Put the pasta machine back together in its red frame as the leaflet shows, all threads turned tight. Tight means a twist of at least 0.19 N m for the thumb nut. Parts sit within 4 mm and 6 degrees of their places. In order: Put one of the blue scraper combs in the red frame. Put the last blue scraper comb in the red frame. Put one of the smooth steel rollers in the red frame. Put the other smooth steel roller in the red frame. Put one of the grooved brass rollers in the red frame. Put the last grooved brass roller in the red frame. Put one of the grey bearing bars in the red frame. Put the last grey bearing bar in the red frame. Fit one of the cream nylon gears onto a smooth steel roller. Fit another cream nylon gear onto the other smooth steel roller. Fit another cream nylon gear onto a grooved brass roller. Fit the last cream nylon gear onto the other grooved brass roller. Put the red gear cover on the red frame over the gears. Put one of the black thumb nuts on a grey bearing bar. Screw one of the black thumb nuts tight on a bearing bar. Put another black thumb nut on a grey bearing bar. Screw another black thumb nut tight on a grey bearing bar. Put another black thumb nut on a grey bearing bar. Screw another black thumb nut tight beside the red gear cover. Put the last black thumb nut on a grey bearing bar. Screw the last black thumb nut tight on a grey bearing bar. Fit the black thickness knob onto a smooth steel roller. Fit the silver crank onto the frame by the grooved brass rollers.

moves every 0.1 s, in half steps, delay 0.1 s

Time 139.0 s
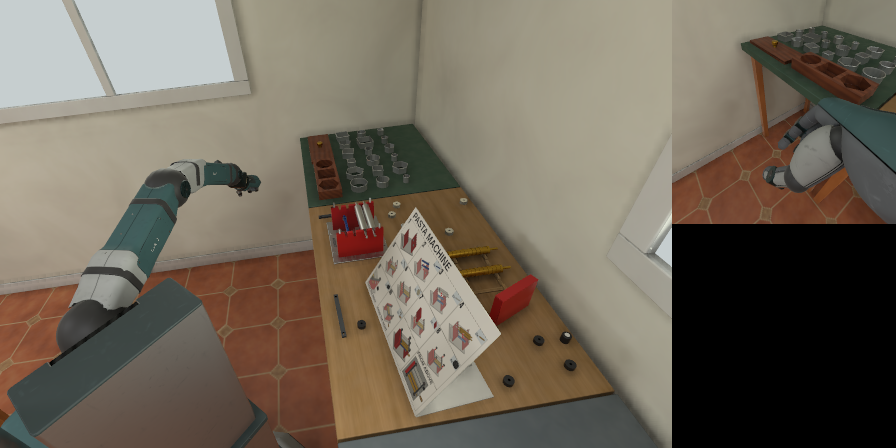C539 R398691550453580537576515563017t515525624i515569625m506544574e392610430

B532500469
B536500464
R502502501 B540499457
B544499450
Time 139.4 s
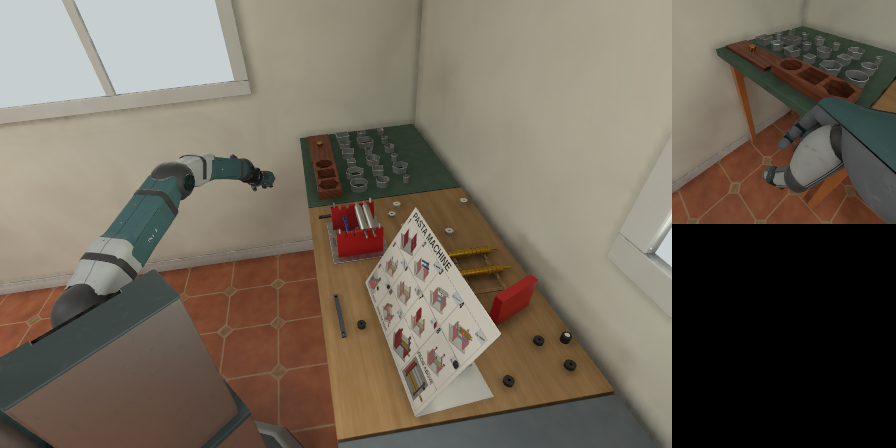C539 R413691557458580543583515553017t515525624i515569625m506544574e393610438

B547499446
B551499440
R500500500 B555498433
R502500500 B558498427
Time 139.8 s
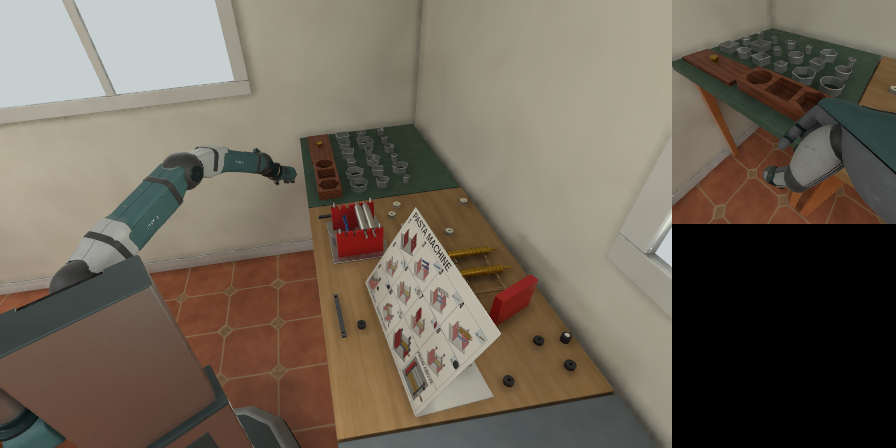C539 R436691565466580549591515538017t515525624i515569625m506544574e395610450

B560497424
R502500500 B562497420
B564496417
B566496415
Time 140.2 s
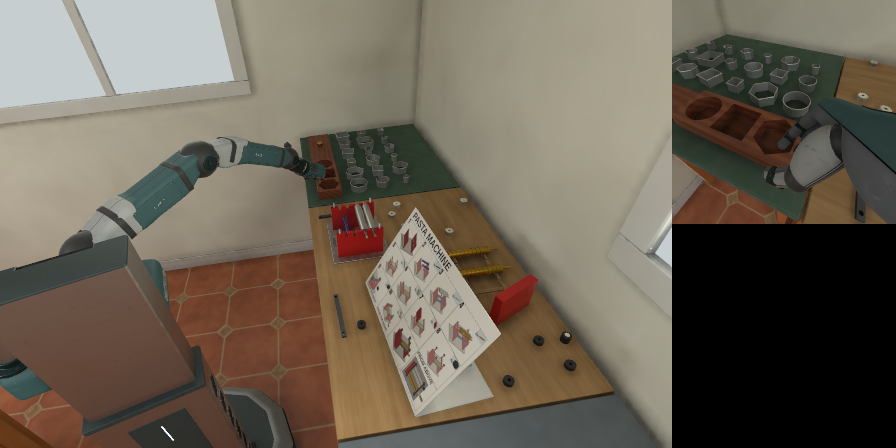C539 R471691567480580556598515513017t515525624i515569625m506544574e403610469

B568495412
B568495412
R501500498 B569495411
B569495412
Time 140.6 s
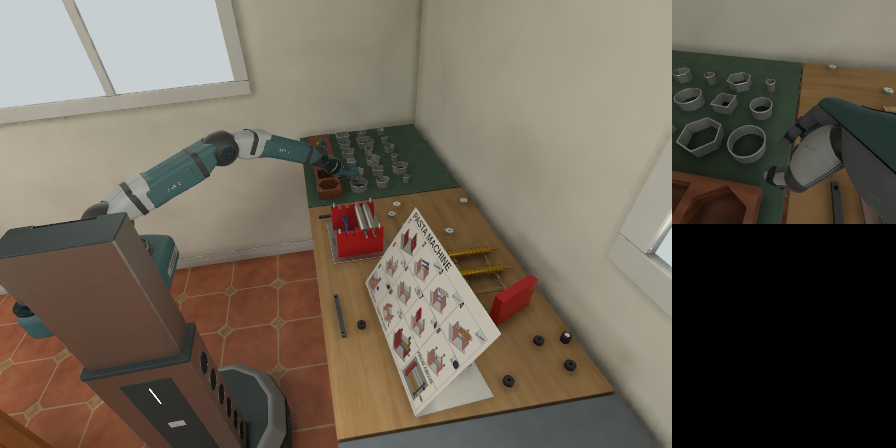C539 R502691561493580559598515491017t515525624i515569625m506544574e412610479

B569494412
B569494412
B567494416
B565495418
